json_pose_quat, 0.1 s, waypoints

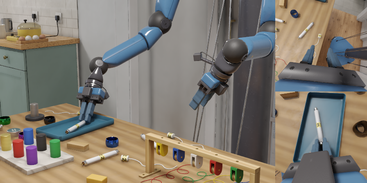R 581 -276 25, 52 24 -82, 42 -91 0, 14. L 434 162 141, 8 -56 -82, -99 -15 0, 44. Base. Camera 1563 1107 527, -65 -72 -23, -74 68 -1
{"right": {"position": [0.581, -0.276, 0.025], "rotation": [0.064, -0.931, -0.207, -0.295], "gripper": 0.014}, "left": {"position": [0.434, 0.162, 0.141], "rotation": [0.193, 0.724, -0.624, 0.225], "gripper": 0.044}, "base": [0.000, 0.000, 0.000]}

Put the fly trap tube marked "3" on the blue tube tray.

{"right": {"position": [0.581, -0.276, 0.026], "gripper": 0.038}, "left": {"position": [0.433, 0.161, 0.141], "rotation": [0.193, 0.723, -0.624, 0.224]}, "base": [-0.001, 0.000, 0.000]}
